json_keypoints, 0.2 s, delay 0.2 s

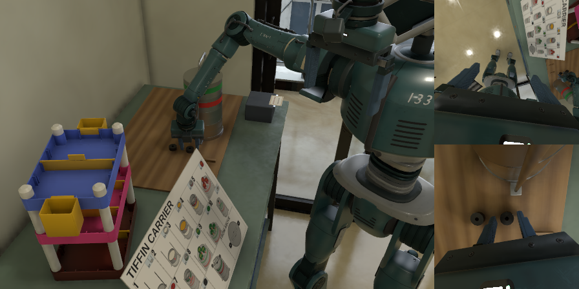R 183 -630 36, -19 -20 -96, -73 69 0, 44. L 352 16 586, 0 0 -100, 0 -100 0, 110. Base. Camera 889 318 916, -53 -60 -60, -74 67 -1
{"right": {"points": [206.2, -606.1, 151.2, 206.5, -651.6, 35.7, 160.1, -607.8, 36.0]}, "left": {"points": [352.5, 15.9, 706.3, 352.5, -49.2, 586.3, 352.5, 80.8, 586.3]}, "base": [0.0, 0.0, 0.000]}

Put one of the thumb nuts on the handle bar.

{"right": {"points": [205.8, -605.6, 144.6, 206.5, -651.3, 29.1, 160.1, -607.5, 29.2]}, "left": {"points": [352.2, 16.3, 706.3, 352.3, -48.8, 586.3, 352.2, 81.2, 586.2]}, "base": [-0.1, -0.1, 0.000]}
